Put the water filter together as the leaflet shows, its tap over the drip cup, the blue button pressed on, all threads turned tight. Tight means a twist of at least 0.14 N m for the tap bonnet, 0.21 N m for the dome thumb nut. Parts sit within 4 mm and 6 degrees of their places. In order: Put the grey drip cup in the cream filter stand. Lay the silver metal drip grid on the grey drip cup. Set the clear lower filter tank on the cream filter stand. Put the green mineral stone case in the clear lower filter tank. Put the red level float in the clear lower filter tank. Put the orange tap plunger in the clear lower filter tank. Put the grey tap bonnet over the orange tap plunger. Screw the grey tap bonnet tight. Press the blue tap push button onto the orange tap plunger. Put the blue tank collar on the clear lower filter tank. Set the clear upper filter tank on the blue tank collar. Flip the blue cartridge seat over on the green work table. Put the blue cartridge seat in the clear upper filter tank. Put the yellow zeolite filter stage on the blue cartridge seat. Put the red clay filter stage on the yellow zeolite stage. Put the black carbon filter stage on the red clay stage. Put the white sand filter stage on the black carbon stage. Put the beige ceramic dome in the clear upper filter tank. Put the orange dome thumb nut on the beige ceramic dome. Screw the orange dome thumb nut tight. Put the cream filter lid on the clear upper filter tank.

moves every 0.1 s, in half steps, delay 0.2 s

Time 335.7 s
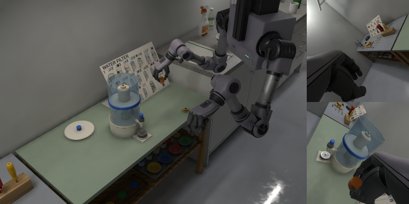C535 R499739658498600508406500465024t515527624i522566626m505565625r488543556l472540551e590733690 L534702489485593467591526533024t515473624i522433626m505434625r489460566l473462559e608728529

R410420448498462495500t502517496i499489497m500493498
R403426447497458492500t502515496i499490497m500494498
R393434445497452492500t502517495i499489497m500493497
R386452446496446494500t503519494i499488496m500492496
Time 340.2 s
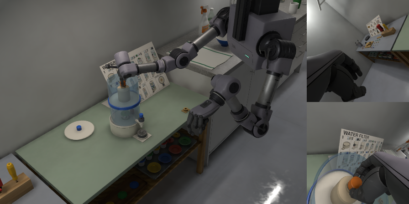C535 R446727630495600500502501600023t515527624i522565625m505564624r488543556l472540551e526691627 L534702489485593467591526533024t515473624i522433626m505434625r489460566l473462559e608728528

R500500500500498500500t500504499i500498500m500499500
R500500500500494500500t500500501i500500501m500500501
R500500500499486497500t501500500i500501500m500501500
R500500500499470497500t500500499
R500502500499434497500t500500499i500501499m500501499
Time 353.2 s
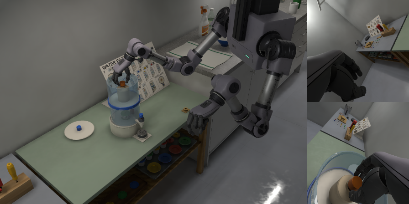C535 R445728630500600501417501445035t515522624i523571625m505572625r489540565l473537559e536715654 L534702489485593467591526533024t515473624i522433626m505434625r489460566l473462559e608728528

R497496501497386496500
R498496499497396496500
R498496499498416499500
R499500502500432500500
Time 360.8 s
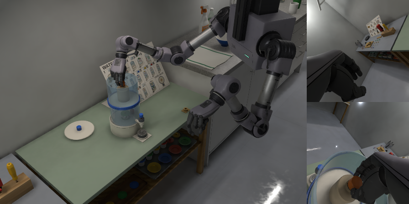C535 R445728630500600500465501406023t513528623i522567625m505565624r489540563l473538557e526706662 L534702489485593467591526533024t515473624i522433626m505434625r489460566l473462559e608728528

R501500498502614501500t504513497i499493498m500495498r500501497l500501498
R499500497502614501500t503509498i500495499m500497499l500501498
R499500497503610499500t503506499i500496499m500498499r500501498l500501498
R499500497503610499500t502504499i500497499m500499499r500501498l500501498
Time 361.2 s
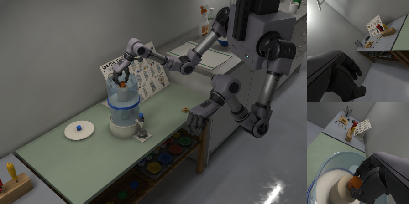C535 R445728630500600499408500461023t514528624i522567625m505565625r489540559l473538554e537716652 L534702489485593467591526533024t515473624i522433626m505434625r489460566l473462559e608728528

R499500497503610499500t502503500i500497500m500499500r500501500l500501499
R500500496503612499500i500498500r500500501l500500501
R500500496503612499500t502507498i500496499
R500500496503612499500m500498499
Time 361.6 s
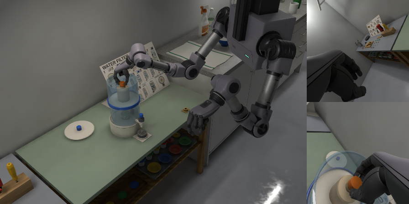C535 R445728630500600498407501538025t515526624i522567625m505565625r488542557l472540552e540713637 L534702489485593467591526533024t515473624i522433626m505434625r489460566l473462559e608728529

R499498497503612499500t501505499i500497499
R497498496503596499500
R498498499503576499500t502509498i499494499m500496499
R498498499501560498500t503513496i499493498m500495498r500501499l500500499
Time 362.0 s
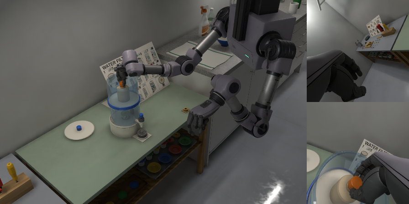C535 R445728630499600499461501592025t515527624i522567625m505565625r488542558l472539553e531700629 L534702489485593467591526533024t515473624i522433626m505434625r489460566l473462559e608728529

R498498499499554497500t503513497l500501498
R500496500501544498500t503511498m500495499r500501498
R502496501501524498500t503512497i499492498
hold
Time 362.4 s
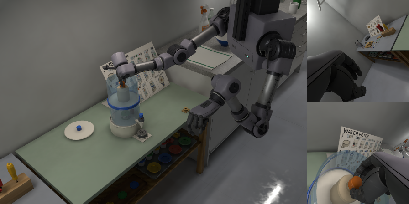C535 R445729630499600499508501600023t515527624i522567625m505565625r488542557l472539552e521682627 L534702489485593467591526533024t515473624i522433626m505434625r489460566l473462559e608728528

Rt502511498i499494499m500496499
Rt501508498i500495499m500498499
R500498500500496500500t500505499i500497499m500499499
R500498500500486500500t500501500i500499500m500499500
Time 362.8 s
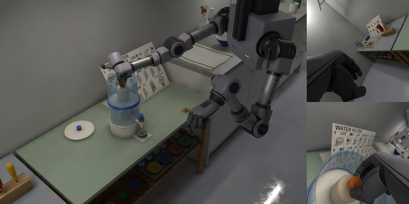C535 R445728630500600500519500598024t516527624i522566625m505564625r488543556l472540551e518674626 L534702489485593467591526533024t515473624i522433626m505434625r489460566l473462559e608728528

R498498499500468500500t500500499i500501500m500501500
R498498499500446500500t500499500
R500500500500428500500i500501500
R500500500500414500500t500499500m500501500
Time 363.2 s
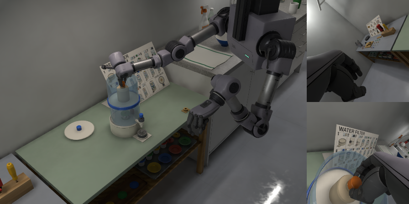C535 R445728630500600500508500600026t516526624i522568625m505565626r488543556l472540551e521681627 L534702489485593467591526533024t515473624i522433626m505434625r489460566l473462559e608728528

R500500500500398500500t500497500i500503500m500504500
R501500498499390502500
R500500500499386502500t500498500m500503500r500500501l500500501
R499498502500388500500m500503500r500499505l500499504
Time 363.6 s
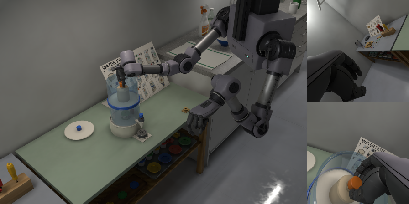C535 R445728630501600500452501587030t516524624i522569626m505568626r488543556l472540551e532702629 L534702489485593467591526533024t515473624i522433626m505434625r489460566l473462559e608728528

R499496502502386501500m500502500r500497506l501498505
R500498500499384502500t499500500r500498507l501498506
R500500500499384502500r500499505
R499498502498384499500l500499503
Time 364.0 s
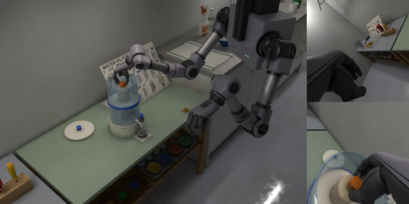C535 R445728630501600500403501525035t516522624i523572626m505572626r488541560l473539555e540714638 L534702489485593467591526533024t515473624i522433626m505434625r489460566l473462559e608728528

R497498501498384499500r500500502
R497498501498384499500l500500501
R499498502499384497500
R499498502499386497500
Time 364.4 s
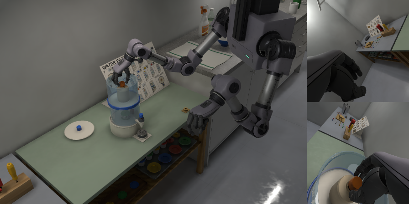C535 R445728630500600501415500447035t515522624i523572626m505572626r489540565l473537559e536715654 L534702489485593467591526533024t515473624i522433626m505434625r489460566l473462559e608728528

R497498501496386498500
R499498502496400498500
R499496502498422499500
R500498500500436500500
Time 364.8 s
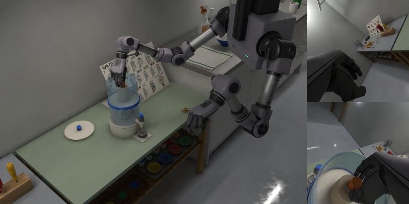C535 R445729630499600501481501402035t515522624i523572626m505572626r489540566l473538560e523702661 L534702489485593467591526533024t515473624i522433626m505434625r489460566l473462559e608728528

R498498499501442498500
R500498500501454498500
R500496500500476500500
hold
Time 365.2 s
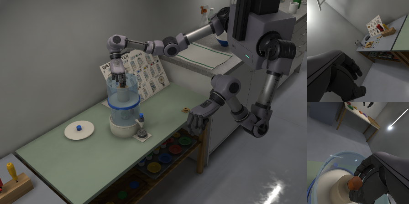C535 R445728630500600500531500405035t515522624i523572626m505572626r489540566l473538560e513684656 L534702489485593467591526533024t515473624i522433626m505434625r489460566l473462559e608728529

hold
hold
R500500500500504500500t500503500i500496500m500496500
R500502500500508500500t500505500i500495500m500494500
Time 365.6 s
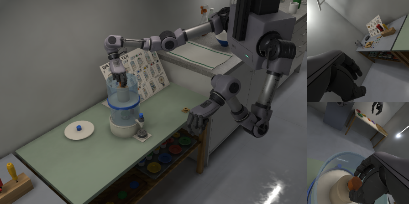C535 R445728630500600500541500409035t515522624i523572626m505572626r489540566l473538560e511677654 L534702489485593467591526533024t515473624i522433626m505434625r489460566l473462559e608728528

R500502500500520500500
R500500500500536500500t501511498i500494499m500495498r500500499l500500499
R502500501500560500500t502521494i499489497m500491496r500500497l500500497
R502500501500580500500t503525492i499487496m500489495
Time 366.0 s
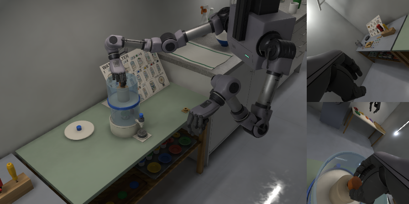C535 R445728630500600500534500406028t515525624i522568626m505567626r489540566l473538560e512682655 L534702489485593467591526533024t515473624i522433626m505434625r489460566l473462559e608728528

R503500499500596500500t502515496i499492498m500494498r500500497
R501500498500604500500t502512497i499493498m500495498r500500497l500500498
R501500498500612500500l500500498
R501500498500610500500t503511497i500494498r500500497l500500498
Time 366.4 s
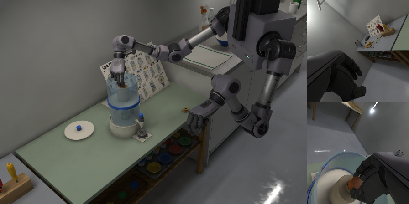C535 R445728630500600501483501401024t514528624i522567625m505566625r489540563l473538557e522701661 L534702489485593467591526533024t515473624i522433626m505434625r489460566l473462559e608728528

R501500498500612500500l500500498
R501500498502612501500t502510498m500496499r500501497l500501498
R501500498502614501500t502511497m500495499l500501498
R501498498502612501500t502514496i499492498m500494498r500501498l500501498
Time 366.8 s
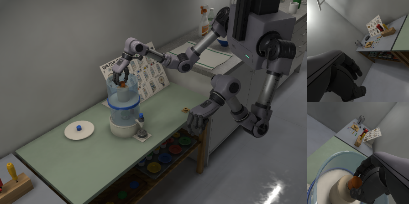C535 R445728630501600500419500442025t515527624i522567625m505567625r489540559l473538554e535714656 L534702489485593467591526533024t515473624i522433626m505434625r489460566l473462559e608728528

R499500497503610499500r500501498
R499500497503614499500l500501499
R499498497503612499500r500501499
R499498497503612499500t502515496l500501499
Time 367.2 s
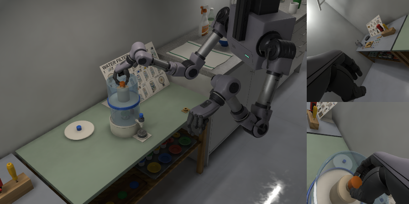C535 R445728630500600499402500518024t515528624i522567625m505567625r488542557l473539552e541715640 L534702489485593467591526533024t515473624i522433626m505434625r489460566l473462559e608728529

R499498497503612499500i499491498r500501500
R499498497501610498500
R499498497501600498500
R498498499501576498500
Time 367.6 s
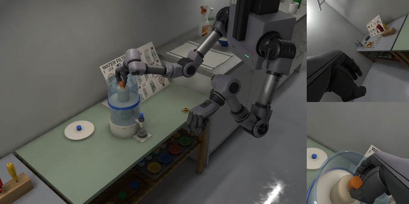C535 R445729630500600499444500583024t515528624i522567625m505566625r488543556l472540551e535704630 L534702489485593467591526533024t515473624i522433626m505434625r489460566l473462559e608728529

R500498500501558498500
R500498500500552500500t502514496i499492498
R500498500500544500500t501508498i500495499m500497499
R500498500500524500500
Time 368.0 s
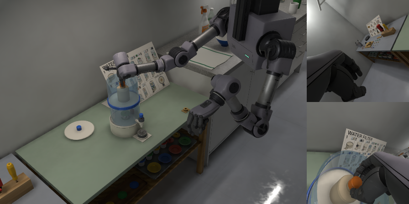C535 R445729630500600500499500600024t515528624i522567625m505567625r488543556l472540551e523686627 L534702489485593467591526533024t515473624i522433626m505434625r489460566l473462559e608728529

hold
hold
hold
R500498500498490499500t501505499i500497499m500498499
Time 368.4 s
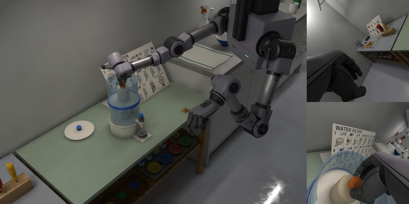C535 R445728630500600500519500598025t515527624i522567625m505567625r488543556l472540551e518673626 L534702489485593467591526533024t515473624i522433626m505434625r489460566l473462559e608728528

R500498500498478499500t500501500i500499500m500499500
R501500498500454500500t500499500i500501500m500501500
R500500500500434500500
R502502501500422500500t499499500i500501500m500501500
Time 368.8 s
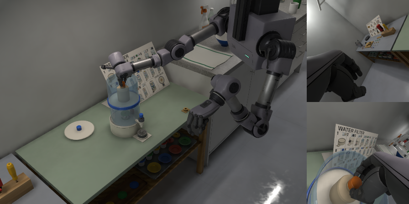C535 R445728630500600500511500599026t515526624i522568625m505567625r488543556l472540551e520679627 L534702489485593467591526533024t515473624i522433626m505434625r489460566l473462559e608728528

R500500500500406500500t499499500i500501500m500501500
R500500500500392500500t500497500i500502500m500503500
R502500501499386502500t500498500m500502500
R502500501499386502500t500498500
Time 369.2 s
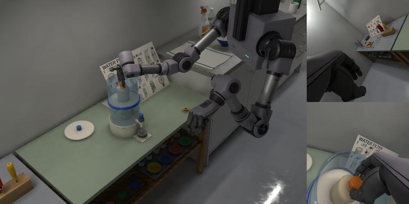C535 R445728629501600499459501591029t515525624i522570625m505569625r488543556l472540551e531700629 L534702489485593467591526533024t515473624i522433626m505434625r489460566l473462559e608728528

R499498502501386503500i500501500m500501500r500498504l500499504
R499498502502384501500r500497506
R499498502500384500500t500499500r500498507l500499504
R499498502498384499500r500499506l500499505
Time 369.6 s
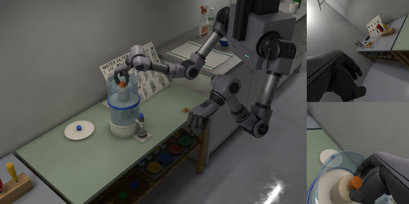C535 R445729629501600500406501533033t515523624i523571625m505571625r488543557l472540551e541714637 L534702489485593467591526533024t515473624i522433626m505434625r489460566l473462559e608728528

R499498502498384499500r500500504
R499498502498384499500l500499503
R497498501498384499500r500500501
R497498501498384499500r500500501l500500501
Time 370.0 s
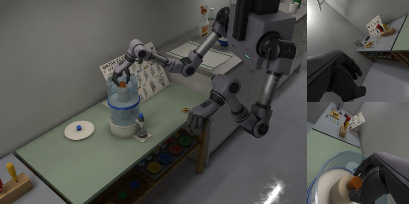C535 R445729630500600501411501454035t514522624i523572625m505571625r489540565l473538558e537716652 L534702489485593467591526533024t515473624i522433626m505434625r489460566l473462559e608728528

R497498501497386496500
R499498502497390496500
R500496500498408499500
R500496500500432500500
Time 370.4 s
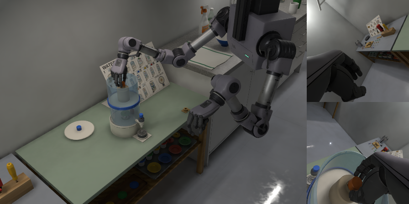C535 R445729630499600501472501404035t514522624i523572625m505571625r489540566l473538559e525704661 L534702489485593467591526533024t515473624i522433626m505434625r489460566l473462559e608728528

R500500500501440498500
R498498499501448498500
R501496498500468500500
hold
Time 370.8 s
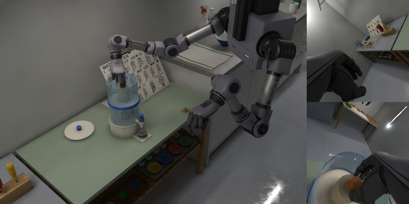C535 R445729630500600500528500404035t514522624i523572625m505571625r489540566l473538559e514686656 L534702489485593467591526533024t515473624i522433626m505434625r489460566l473462559e608728529

R504504502
hold
hold
hold
